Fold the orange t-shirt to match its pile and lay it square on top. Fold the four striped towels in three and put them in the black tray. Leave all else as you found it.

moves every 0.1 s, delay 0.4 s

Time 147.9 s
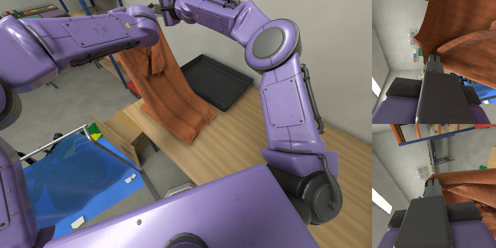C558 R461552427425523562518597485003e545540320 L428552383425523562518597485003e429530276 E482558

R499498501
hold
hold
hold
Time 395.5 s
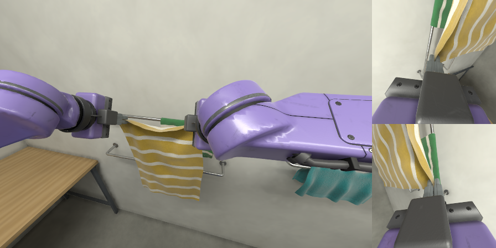C530 R506548329486551585507415552005e595523255 L451548336512553584492585447002e378545247 E500530

B527502570
R498500500 B529502572
B531502575
B532502579
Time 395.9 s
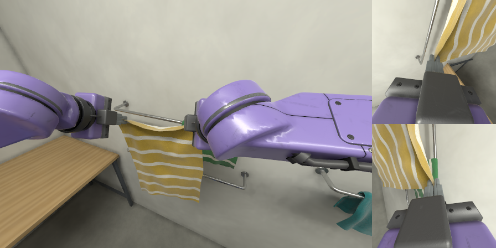C530 R506548329486551585508415552005e594523257 L450548336511553584493585447002e377545246 E500530

B533503582
R499500500500499500500 L499500500 B533503583
B533503583
B533503582
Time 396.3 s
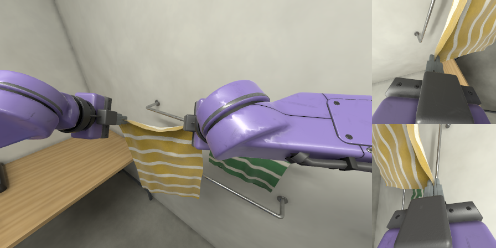C530 R506548329486551585508415552005e594523257 L450548336511553584493585447002e377545246 E500530

B533503582
B533503581
B532503580
B531503577
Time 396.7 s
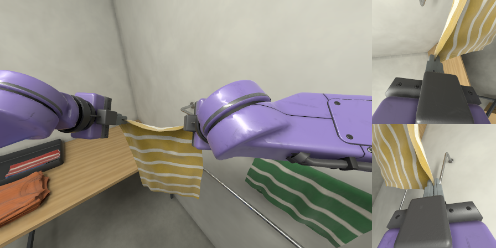C530 R506548329485551585507415552005e594523257 L450548336511553584493585447002e377545246 E500530

B530503574
B529502570
B527502565
B525502561
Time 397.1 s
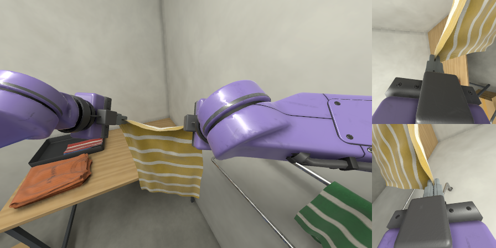C530 R506548329485551585507415553005e594523257 L450548336511553584493585447002e377545245 E500530

B522502557
B520502551
R500499498 L500499499 B518502545
R501499498 L501499499 B515501538
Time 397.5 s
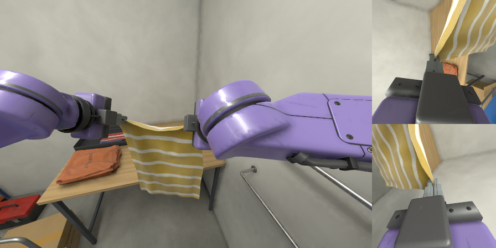C530 R506548329485551585507415553005e594523257 L450548336512553584493585447002e377545245 E500530

B512501531
B510501525
R502499499500501500500 B507501519
B504501511
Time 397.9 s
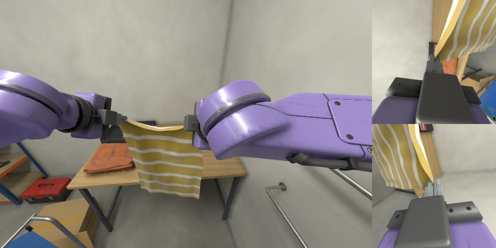C530 R506548329485551585507415553005e595523255 L450548336512553584493585447002e378545246 E500530

L501500499
hold
hold
R501500499
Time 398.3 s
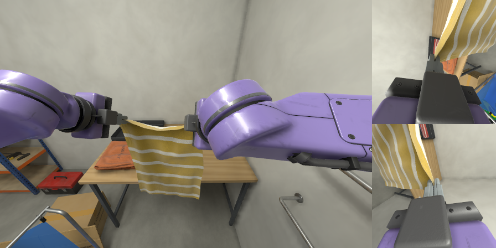C530 R506548329486551585507415553005e594523257 L450548336512553584493585447002e378545246 E500530

hold
hold
hold
L500499500
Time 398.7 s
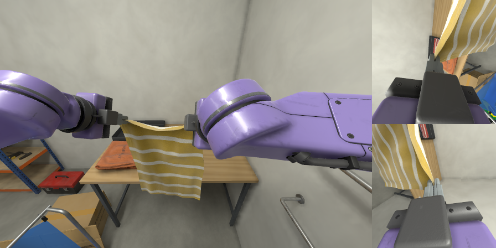C530 R506548329486551585508415552005e594523257 L451548336511553584493585447002e378545246 E500530

hold
hold
hold
B500500500
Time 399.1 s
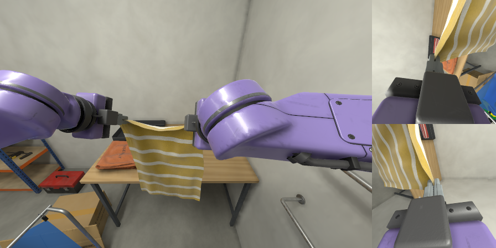C530 R506548329486551585507415553005e594523257 L451548336511553584493585447002e378545246 E500530

hold
B502500500
B509500501
B521500500
B534500498
B546499494
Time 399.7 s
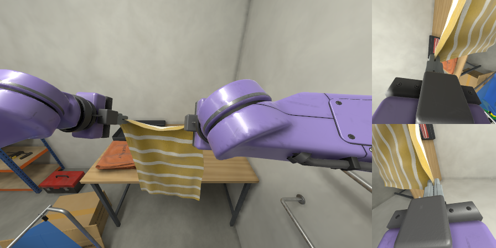C530 R506548329486551585508415552005e594523257 L451547336511553584493585447002e378545246 E500530

B555499495
B560499497
B562499499
B561499500
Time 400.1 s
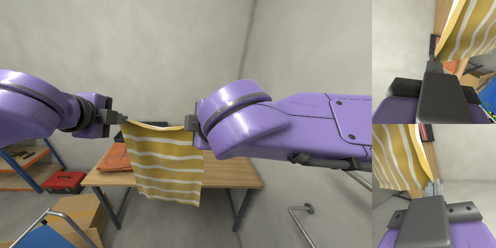C530 R506548329486551585507415552005e594523259 L451547336512553584493585448002e378545248 E500530

B558499501
B551499501
B541499501
B529499501
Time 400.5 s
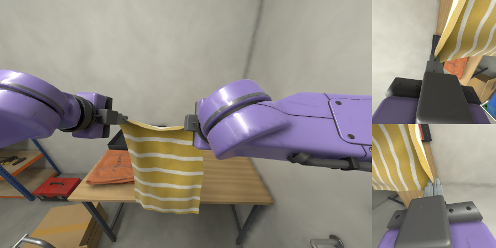C530 R506548329486551585508415553005e594523257 L451548336511553584493585447002e378545246 E500530

B515499501
B507499501
B512499502
B525499502
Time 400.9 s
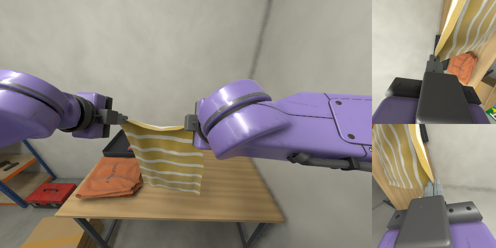C530 R506548328486552584507416553005e594523255 L451548336511554584493584447002e378545244 E500530

B538499500
B549499499
B557499499
B562499499
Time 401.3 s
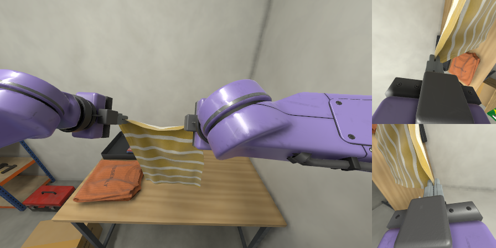C529 R506547329486550585508415551005e594524261 L451547336511552585493585448002e378545250 E500530

B563499499
B561499499
B556499499
B548499499
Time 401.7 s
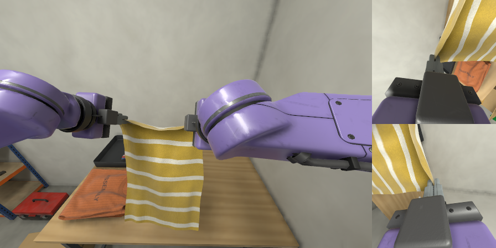C530 R506548329486552585507415553005e594523256 L451548336511553584493585447002e378545245 E500530

B538499500
B525499501
B512499502
hold
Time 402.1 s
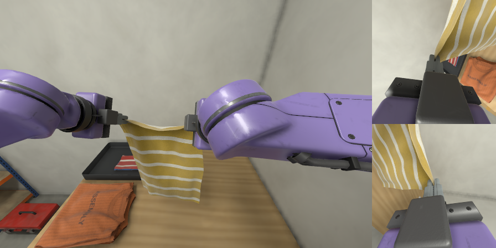C530 R506548329486551585507415553005e594523254 L451548336511553584493585447002e378545243 E500530

hold
hold
hold
hold
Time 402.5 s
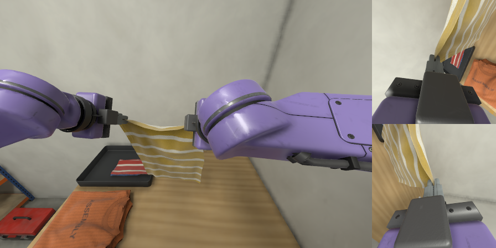C530 R506548329486551585508415553005e594523256 L451548336511553584493585447002e378545245 E500530

hold
hold
hold
hold
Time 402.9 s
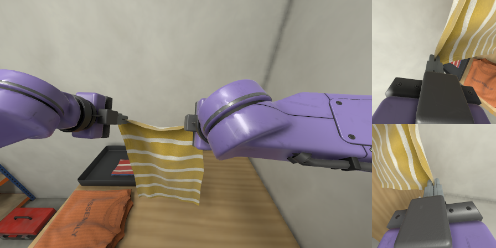C530 R506548329486551585508415552005e594523257 L451547336511553584493585447002e378545246 E500530

hold
hold
B500500500
hold
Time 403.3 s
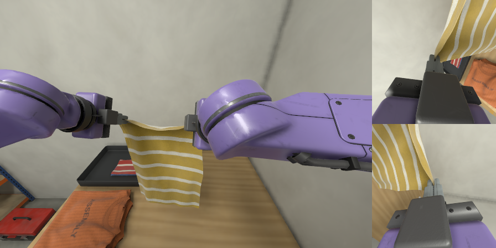C530 R506548329486551585507415552005e594523258 L451547336511553584493585447002e378545246 E500530

B503500506
B510500519
B518501536
L498502504 B526501553
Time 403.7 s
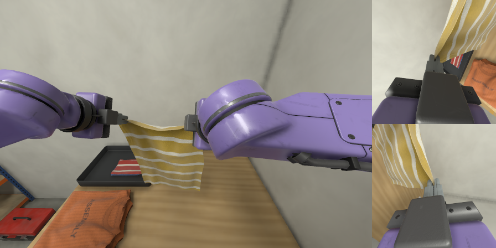C530 R506548329486551585508415553005e594523257 L451548336511553584493585447002e378545246 E500530

R497502506 B531502566
R496501504 B535503575
L497500500 B538503579
B538503577
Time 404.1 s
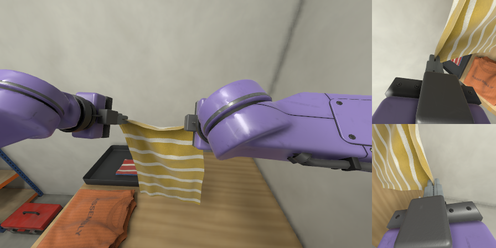C530 R506548329486551585508415552005e594523258 L450547336511553584493585448002e377545247 E500530

B536503573
B532503566
B527503554
L501499498 B520502540
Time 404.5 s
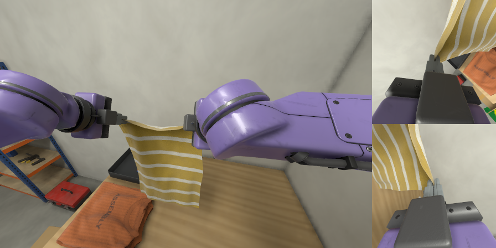C530 R506548329486551585507415553005e594523257 L450548336512553584493585447002e378545246 E500530

R501499496 B512502522
L502498497 B505502504
L504498497 B507501485
B515501466
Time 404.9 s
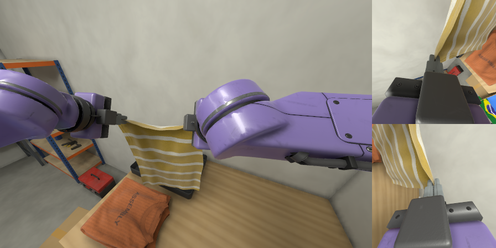C530 R506548329486551585507415553005e594523254 L450548336512553584493585447002e378545246 E500530

R504501503 B524500450
L502503509 B530500439
B533499433
B533499434
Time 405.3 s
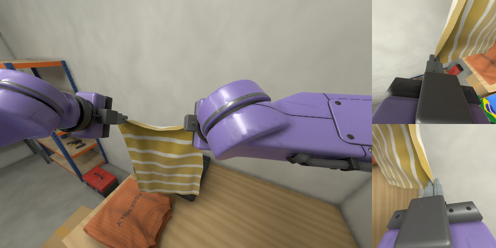C530 R506547329486551585507415552005e594523259 L451547336512553584493585448002e378545245 E500530

B529500441
B522500454
B513501469
R498498496 L498499496
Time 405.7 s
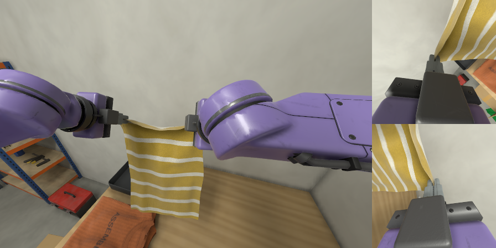C530 R507548329486552584507415553005e594523256 L451548336512553584493585447002e378544240 E500530

L496499496
R497498496
hold
hold
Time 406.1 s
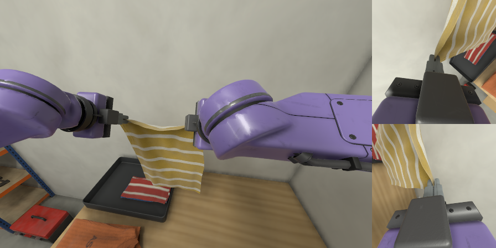C530 R506548329485551585508415553005e594523256 L451548336511553584493585447002e377544244 E500530

hold
hold
hold
hold
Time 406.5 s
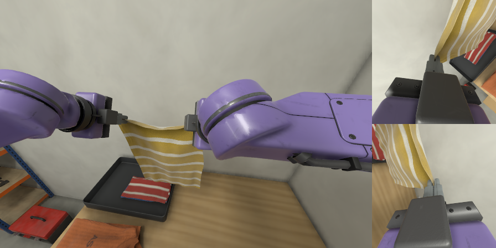C530 R506548329486551585507415552005e595523258 L450547336512553584493585448002e378545247 E500530

B500500500
E501500
E514511
E540532
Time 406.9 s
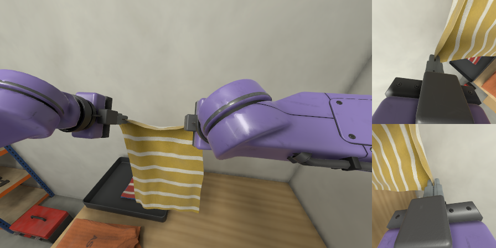C530 R506548329486551585507415553005e594523257 L450548336511553584493585447002e378545246 E500530

E567555
E580566
E572559
hold
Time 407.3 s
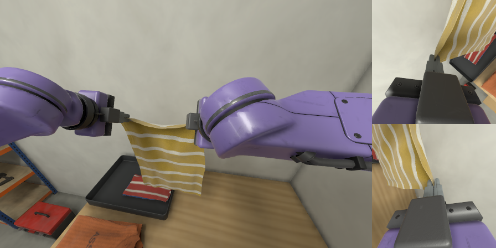C532 R512547328490551585510415552005e595522252 L456547339516553583490585448002e379544253 E503532

hold
hold
hold
hold
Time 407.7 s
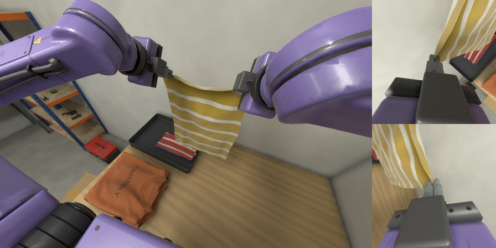C547 R541542322516551584525415547005e598517224 L491542348540553575475585453002e392539289 E520547

hold
hold
hold
hold
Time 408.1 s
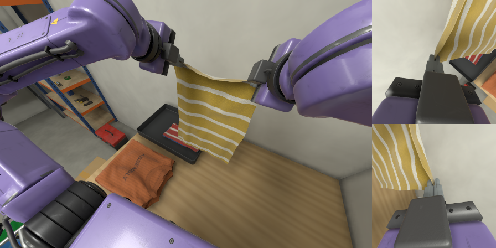C548 R543541321518551584527415546005e598517222 L494541349542553574474585454002e393538292 E522548

hold
hold
hold
hold
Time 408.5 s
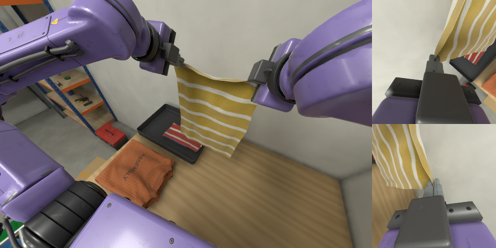C548 R543541321518551584527415546005e598517222 L494541349542553574474585454002e393538292 E522548

hold
hold
hold
hold
